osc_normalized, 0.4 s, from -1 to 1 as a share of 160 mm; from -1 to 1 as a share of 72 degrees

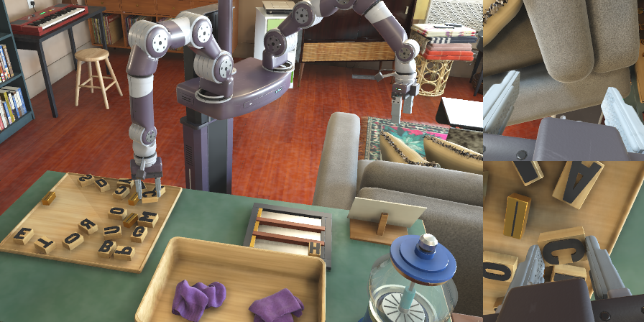R 60 -499 65, 0 0 -100, 61 79 -1, 49. L 568 234 258, 16 0 -99, 0 -100 0, 94. Base. Camera 974 -1157 895, -53 66 -54, 77 64 3

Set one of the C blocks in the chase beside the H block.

[0.543, 0.041, 0.162, -0.008, -0.007, 0.166, 0.16, 0.000, 0.002, 0.000, 0.000, 0.000, 0.000, -1.00, 0.000, 0.000, 0.000]
